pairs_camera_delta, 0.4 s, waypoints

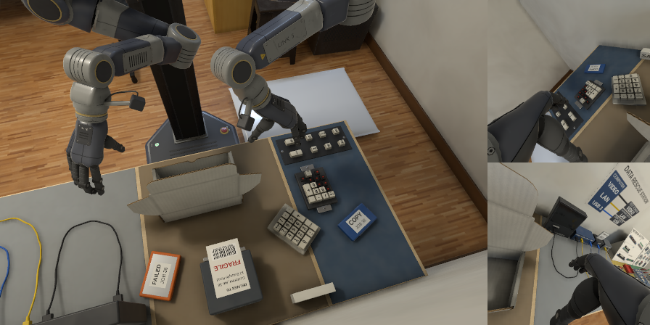R -318 15 691, -2 48 88, -26 85 -46, 96, tips 15 -11 123, 21 105 124, 4 106 125, -13 106 122, -28 104 103. L 78 -56 726, -7 51 86, -100 -4 -5, 96, tips 15 12 123, 21 -106 124, 4 -106 125, -13 -107 122, -28 -104 102. Base. Camera 768, 2 -47 -88

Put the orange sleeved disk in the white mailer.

R: position x=+14 y=+53 z=-43 rotation rx=-5.1 ry=-18.8 rz=-19.3 thumb thumb_x=+0 thumb_y=+0 thumb_z=+0 index index_x=+0 index_y=-1 index_z=+1 middle middle_x=+0 middle_y=-1 middle_z=+0 ring ring_x=+0 ring_y=-1 ring_z=+0 little little_x=+0 little_y=+0 little_z=+1 | L: position x=+0 y=+0 z=+0 rotation rx=+0.0 ry=+0.1 rz=+0.0
